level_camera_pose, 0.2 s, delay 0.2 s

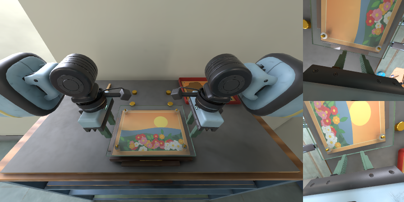R 139 329 206, -8 100 1, 0 -1 100, 40. L -142 328 204, 7 100 1, 0 1 -100, 40. Base. Head 0 44. Camera 394, 0 70 72, 100 0 0
R535582302492600501500499600040 L464582301507600501500501400040 B500500500 E500500

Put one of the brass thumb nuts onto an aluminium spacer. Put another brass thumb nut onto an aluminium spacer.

R536577302491600501500499600040 L463577302508600500500500400040 E499500
